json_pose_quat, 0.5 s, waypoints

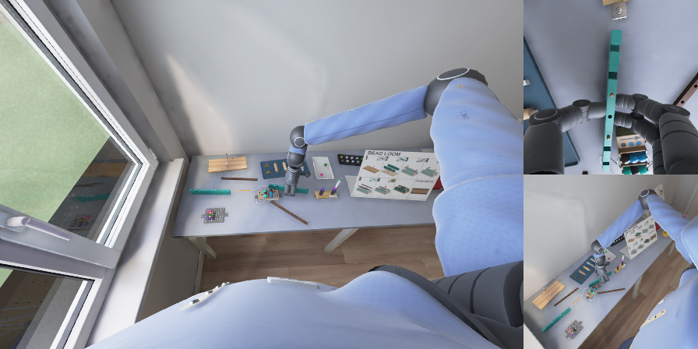R 645 -209 27, 0 0 -100, -97 25 0, 7, tips 0 -16 158, 15 13 160, -15 13 160. Camera 132 -12 847, 61 -5 -79, -9 -100 0
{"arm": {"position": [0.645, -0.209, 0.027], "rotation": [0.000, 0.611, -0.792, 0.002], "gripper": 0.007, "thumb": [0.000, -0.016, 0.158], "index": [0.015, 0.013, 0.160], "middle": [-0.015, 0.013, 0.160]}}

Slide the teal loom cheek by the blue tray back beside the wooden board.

{"arm": {"position": [0.643, -0.204, 0.022], "rotation": [0.000, 0.611, -0.791, 0.002], "gripper": 0.000, "thumb": [0.000, -0.011, 0.155], "index": [0.015, 0.009, 0.158], "middle": [-0.015, 0.008, 0.158]}}
